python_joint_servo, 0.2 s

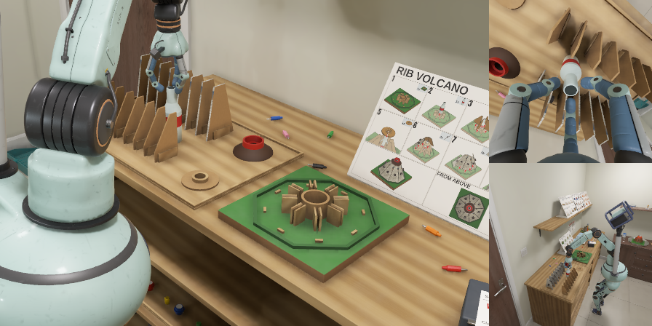R joints -37 34 87 -6 53 -50, 436 337 967, 0 0 -100, -1 100 0, 37, tips 0 -27 146, 23 13 146, -23 14 146. Torso joints 287. Base. Camera -453 -856 1567, 61 63 -49, 73 -69 3
arm.servo_j([-0.652, 0.596, 1.522, -0.102, 0.925, -0.869])
arm.gripper.move(0.037)
arm.move_thumb(0.000, -0.027, 0.146)
arm.move_index(0.023, 0.013, 0.146)
arm.move_middle(-0.023, 0.014, 0.146)
torso.move(0.287)
base.move(0.000, 0.000, 0.000)

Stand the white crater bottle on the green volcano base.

arm.servo_j([-0.650, 0.613, 1.531, -0.104, 0.897, -0.867])
arm.gripper.move(0.030)
arm.move_thumb(0.000, -0.023, 0.146)
arm.move_index(0.019, 0.011, 0.146)
arm.move_middle(-0.019, 0.012, 0.146)
